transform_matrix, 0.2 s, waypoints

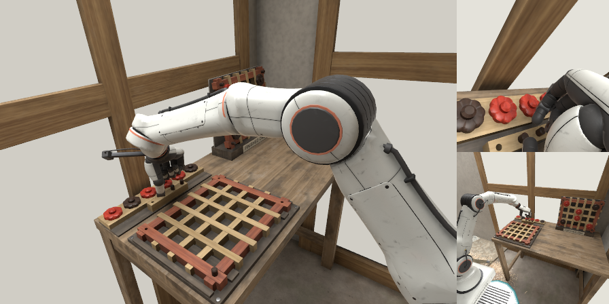R 795 -142 57, 4 -4 -100, 63 -77 6, 11, tips 24 44 155, 25 91 157, 9 62 105, -14 57 94, -30 55 85. Base. Camera 213 332 524, 50 -75 -44, -84 -53 -6
matrix: 0.772 0.635 0.039 0.795 0.636 -0.771 -0.041 -0.142 0.004 0.056 -0.998 0.057; gripper: 0.011; thumb: 0.024 0.044 0.155; index: 0.025 0.091 0.157; middle: 0.009 0.062 0.105; ring: -0.014 0.057 0.094; little: -0.030 0.055 0.085
base: 0.000 0.000 0.000

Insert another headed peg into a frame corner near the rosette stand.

matrix: 0.772 0.635 0.038 0.796 0.636 -0.771 -0.040 -0.141 0.004 0.056 -0.998 0.036; gripper: 0.010; thumb: 0.024 0.045 0.155; index: 0.026 0.091 0.157; middle: 0.008 0.062 0.105
base: 0.000 -0.001 0.000
